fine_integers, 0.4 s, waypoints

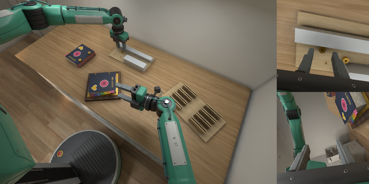R 476 -73 169, -32 94 -9, -12 -14 -98, 60. L 738 234 49, -1 -1 -100, 19 -98 1, 40. Base. Camera 344 -337 659, 33 36 -87, 70 -71 -3
47613,-7304,16932,-16706,-1428,3687,5953,73798,23355,4859,31138,3029,-117,4000,0,0,0

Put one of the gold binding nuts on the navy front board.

47610,-7315,16927,-16704,-1430,3686,5953,73745,23514,3678,31173,3006,18,2462,1,11,4
